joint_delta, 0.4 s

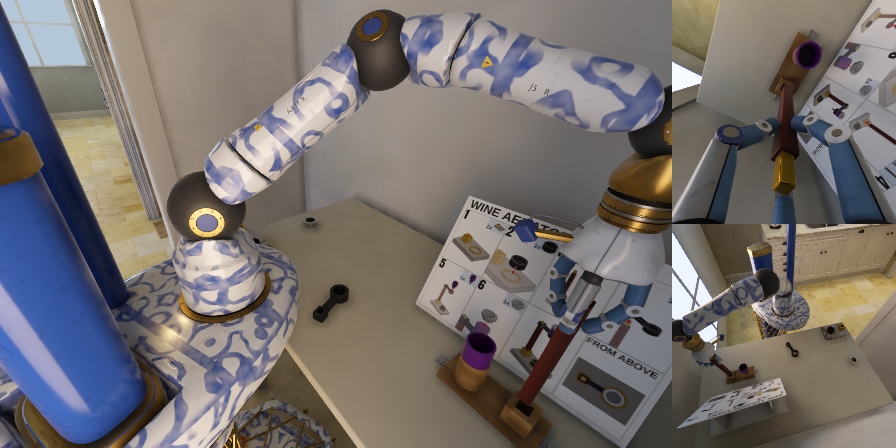R joints 42 48 -58 78 40 76 -77, 200 -516 256, -1 1 -100, 92 -40 -1, 18, tips 0 -15 147, 15 9 148, -16 9 148. Torso joints 591. Base. Camera -206 -380 562, 76 43 -50, 50 -87 1

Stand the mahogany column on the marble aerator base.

R407405430555444543520485t500503499i488498495m512498495 B500500500
